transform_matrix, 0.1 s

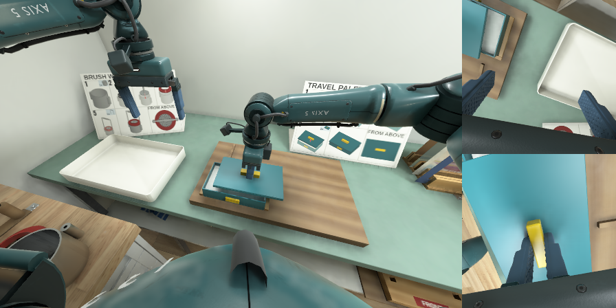R 427 -30 109, -2 2 -100, 99 -14 -2, 15. L 454 220 287, 0 0 -100, 0 100 0, 110. Base. Camera 112 6 480, 73 6 -68, 8 -100 0
right matrix: 0.139 0.990 -0.022 0.427 0.990 -0.139 0.017 -0.030 0.014 -0.024 -1.000 0.109; gripper: 0.015
left matrix: -1.000 0.000 0.001 0.454 0.000 1.000 0.000 0.220 -0.001 0.000 -1.000 0.287; gripper: 0.110
base: 0.000 0.000 0.000

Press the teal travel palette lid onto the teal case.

right matrix: 0.165 0.986 -0.022 0.425 0.986 -0.165 0.027 0.000 0.023 -0.026 -0.999 0.106; gripper: 0.007
left matrix: -1.000 0.000 0.000 0.454 0.000 1.000 0.000 0.220 0.000 0.000 -1.000 0.287
